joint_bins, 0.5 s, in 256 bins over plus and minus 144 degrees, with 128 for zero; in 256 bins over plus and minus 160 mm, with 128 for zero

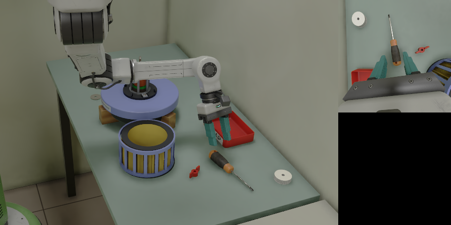R joints -115 44 90 90 -67 -81 -112, 638 294 92, 31 -28 -91, -67 -74 0, 45. Torso joints 512. Base. Camera 760 -981 998, -18 82 -54, 97 24 3

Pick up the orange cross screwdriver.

126 125 128 123 126 130 135 123 128 128 128 128
